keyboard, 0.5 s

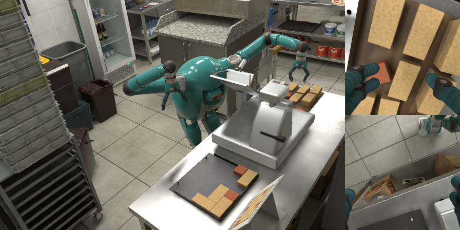R -97 929 1495, 0 100 0, 88 0 48, 126, tips 0 -75 146, 12 74 147, -12 74 147. L 750 1055 1856, -1 100 0, 90 1 -43, 62, tips 0 40 145, 12 -39 147, -12 -39 147. Base. Camera 1190, -6 56 83, 99 12 0

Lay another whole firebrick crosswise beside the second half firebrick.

L> d107 f16 s18 e10
